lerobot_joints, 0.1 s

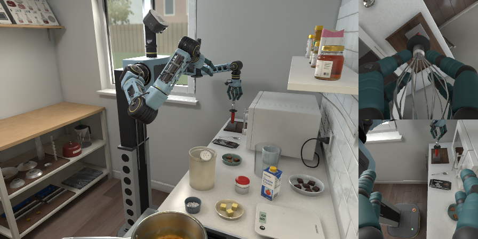R joints 54 47 -15 117 124 -90 71, 364 -106 501, -11 87 -48, 99 6 -12, 112, tips 19 -66 131, 19 66 131, -19 66 131, -19 -66 131. L joints 35 72 -25 97 -104 102 158, 443 447 234, 0 1 -100, -81 59 1, 18, tips 19 17 131, 19 -17 131, -19 -18 131, -19 23 131. Torso joints 887. Base. Camera 738 -1212 650, -37 87 -33, 92 39 -1
{"right_j1.pos": 54.2, "right_j2.pos": 46.5, "right_j3.pos": -15.2, "right_j4.pos": 116.6, "right_j5.pos": 123.8, "right_j6.pos": -90.0, "right_j7.pos": 70.8, "right_grip.pos": 100, "right_thumb_x.pos": 18.6, "right_thumb_y.pos": -65.8, "right_thumb_z.pos": 131.2, "right_index_x.pos": 18.6, "right_index_y.pos": 65.7, "right_index_z.pos": 131.2, "right_middle_x.pos": -18.6, "right_middle_y.pos": 65.7, "right_middle_z.pos": 131.2, "right_ring_x.pos": -18.6, "right_ring_y.pos": -65.7, "right_ring_z.pos": 131.2, "left_j1.pos": 34.6, "left_j2.pos": 72.2, "left_j3.pos": -25.5, "left_j4.pos": 97.1, "left_j5.pos": -103.9, "left_j6.pos": 102.1, "left_j7.pos": 158.4, "left_grip.pos": 16, "left_thumb_x.pos": 18.6, "left_thumb_y.pos": 17.2, "left_thumb_z.pos": 130.7, "left_index_x.pos": 18.6, "left_index_y.pos": -16.9, "left_index_z.pos": 130.8, "left_middle_x.pos": -18.6, "left_middle_y.pos": -17.7, "left_middle_z.pos": 130.8, "left_ring_x.pos": -18.6, "left_ring_y.pos": 22.7, "left_ring_z.pos": 131.1, "t1.pos": 887.5, "forward.pos": 0.0, "left.pos": 0.0, "turn_left.pos": 0.0}

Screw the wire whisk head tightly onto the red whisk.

{"right_j1.pos": 54.2, "right_j2.pos": 46.5, "right_j3.pos": -15.2, "right_j4.pos": 116.6, "right_j5.pos": 123.8, "right_j6.pos": -90.0, "right_j7.pos": 70.9, "right_grip.pos": 100, "right_thumb_x.pos": 18.6, "right_thumb_y.pos": -65.8, "right_thumb_z.pos": 131.2, "right_index_x.pos": 18.6, "right_index_y.pos": 65.7, "right_index_z.pos": 131.2, "right_middle_x.pos": -18.6, "right_middle_y.pos": 65.7, "right_middle_z.pos": 131.2, "right_ring_x.pos": -18.6, "right_ring_y.pos": -65.7, "right_ring_z.pos": 131.2, "left_j1.pos": 34.9, "left_j2.pos": 73.0, "left_j3.pos": -26.3, "left_j4.pos": 97.0, "left_j5.pos": -102.8, "left_j6.pos": 101.2, "left_j7.pos": 138.8, "left_grip.pos": 10, "left_thumb_x.pos": 18.6, "left_thumb_y.pos": 13.2, "left_thumb_z.pos": 130.7, "left_index_x.pos": 18.6, "left_index_y.pos": -12.9, "left_index_z.pos": 130.8, "left_middle_x.pos": -18.6, "left_middle_y.pos": -18.7, "left_middle_z.pos": 130.8, "left_ring_x.pos": -18.6, "left_ring_y.pos": 23.0, "left_ring_z.pos": 131.0, "t1.pos": 887.4, "forward.pos": -0.1, "left.pos": 0.0, "turn_left.pos": 0.0}
